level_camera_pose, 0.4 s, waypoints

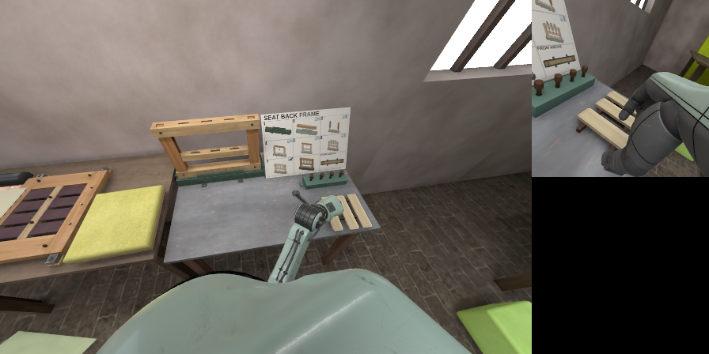R 254 694 401, 7 94 34, 91 -20 35, 36, tips 19 18 148, 20 94 150, 8 52 90, -13 48 80. Base. Head -40 50. Camera 833, 0 77 64, 100 0 0
R563673350507594534591480535036t500500500i500500500m500500500r500500500 B500500500 E500500

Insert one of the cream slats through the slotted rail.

R587693337495591542599499512036 E501500
